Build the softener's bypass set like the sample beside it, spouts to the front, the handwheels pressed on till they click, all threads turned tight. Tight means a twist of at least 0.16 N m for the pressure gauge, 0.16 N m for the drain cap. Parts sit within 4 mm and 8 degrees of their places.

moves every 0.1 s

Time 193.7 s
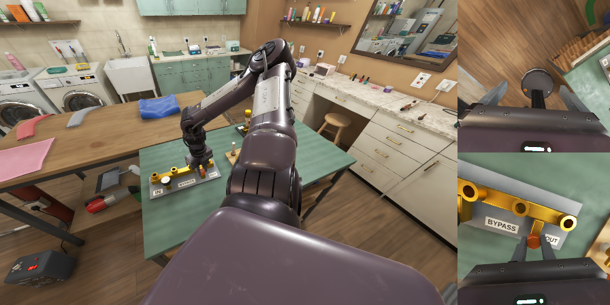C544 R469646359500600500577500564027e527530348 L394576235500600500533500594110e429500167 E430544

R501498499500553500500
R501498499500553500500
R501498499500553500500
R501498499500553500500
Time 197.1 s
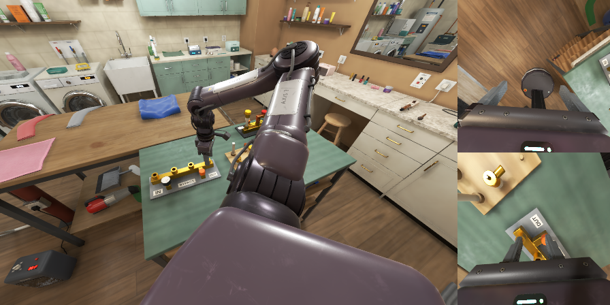C544 R479631369500600500486500401040e541528343 L394576236500600500533500594110e429500168 E430544

R539493533
R539495532
R539495532
R539495532
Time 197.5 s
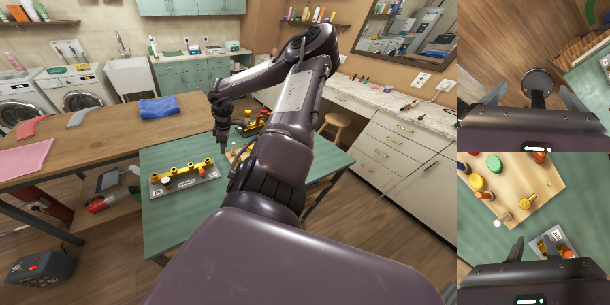C544 R496629384500600499486499401040e545522338 L393576235500600500533500594110e429500167 E430544

R539496531
R539498531
R538501531
R536508530
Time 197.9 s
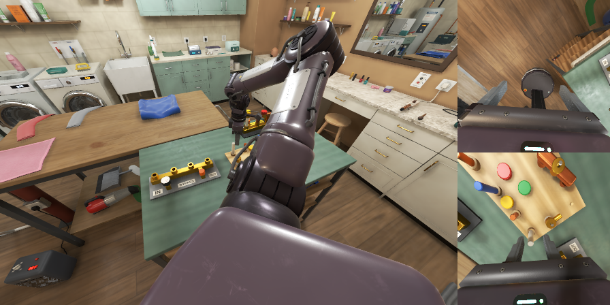C544 R513628398500600499486499401040e544522338 L393576235500600500533500594110e428500167 E430544

R533514526
R522518517
R511518508
R504511501
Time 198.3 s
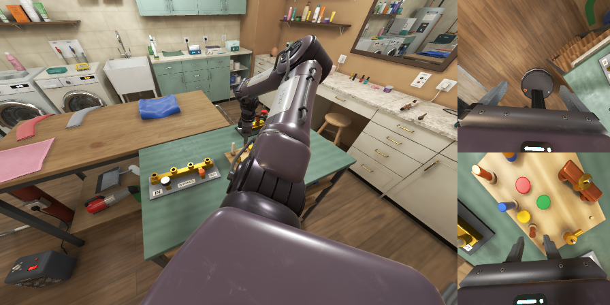C544 R523636407500600499486499401040e543528342 L393576235500600500533500594110e428500167 E430544

hold
hold
hold
R500507500
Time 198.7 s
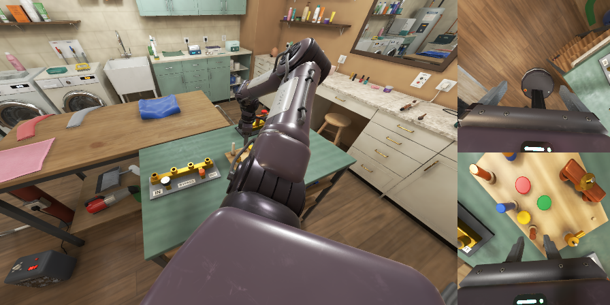C544 R523637407500600500486500401040e543529342 L393576235500600500533500594110e428500167 E430544

R500515501
R501518500
R501516499
R501514498
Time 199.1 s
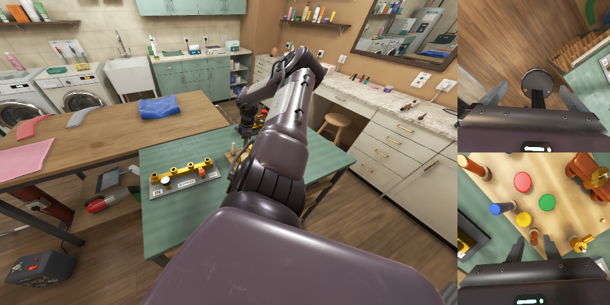C544 R523645407500600499486499401040e542534344 L393576235500600500533500594110e428500167 E430544

R500512498
R500507498
hold
hold
R501499498500500500460
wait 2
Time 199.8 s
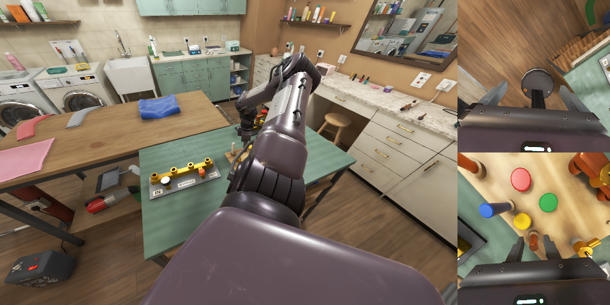C544 R523648407500600500486500401040e542536345 L393576235500600500533500594110e428500167 E430544

hold
hold
hold
hold
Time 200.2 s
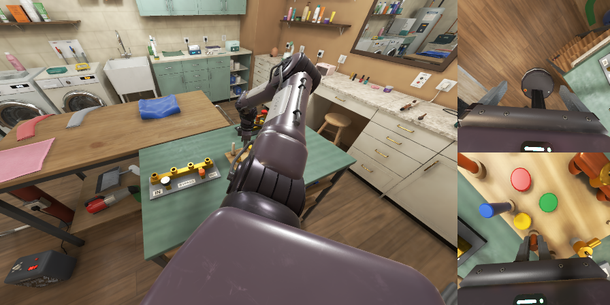C544 R523648407500600500486500401015e542536345 L393576235500600500533500594110e428500167 E430544

hold
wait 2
R501488499
R500476498
R496466493
